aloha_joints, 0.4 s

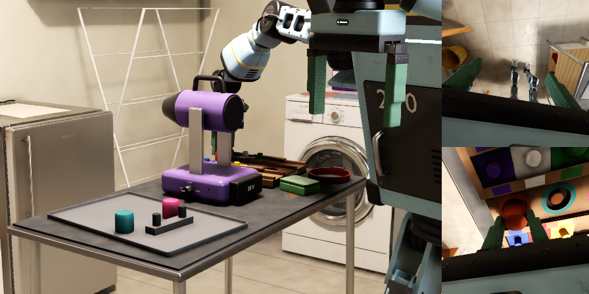R joints 76 113 -134 55 -18 52 64, -66 -811 60, 9 4 -100, -38 93 0, 39. L joints 110 33 -69 83 -89 114 -130, 526 215 360, 0 0 -100, 0 -100 0, 110. Torso joints 484. Base. Camera 1165 781 483, -60 -78 -20, -79 61 0
[1.914, 0.582, -1.197, 1.446, -1.561, 1.986, -2.263, 1.00, 1.329, 1.969, -2.332, 0.954, -0.317, 0.906, 1.114, 0.35, 0.484, 0.000, 0.000, 0.000]

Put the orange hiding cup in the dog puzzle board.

[1.914, 0.583, -1.197, 1.447, -1.561, 1.986, -2.263, 1.00, 1.530, 1.959, -2.503, 0.835, -0.251, 0.985, 1.026, 0.28, 0.484, 0.000, 0.000, 0.000]
